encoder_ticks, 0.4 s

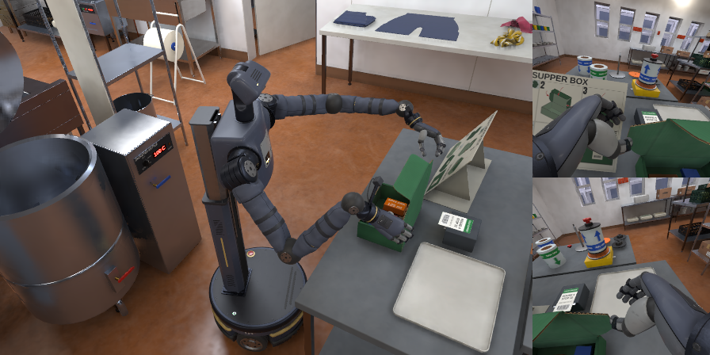R joints 33 20 1 110 21 -87 63, 634 -265 1053, 44 55 -72, 76 -65 -3, 32, tips 15 23 124, 21 70 126, 4 70 125, -12 71 122, -27 73 109. L joints 77 31 -67 51 109 -44 10, 765 154 1059, 3 -73 -68, -99 7 -12, 32, tips 15 -23 125, 21 -71 125, 4 -71 125, -13 -71 122, -27 -73 109. Torso joints 706. Base. Camera 445 -1296 2104, -19 75 -63, 98 19 -8
2421,2272,2056,3294,2290,1055,2770,32,15,23,124,21,70,126,4,70,125,-12,71,122,-27,73,109,2922,2406,1290,2626,3289,1551,2166,32,15,-23,125,21,-71,125,4,-71,125,-13,-71,122,-27,-73,109,706,0,0,2048

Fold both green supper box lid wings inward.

2421,2272,2056,3295,2290,1054,2770,32,15,23,124,21,69,125,4,70,125,-13,72,122,-27,72,109,2984,2299,1264,2427,3273,1463,2188,33,16,-23,124,21,-71,125,4,-71,125,-13,-71,122,-27,-73,109,706,0,0,2048
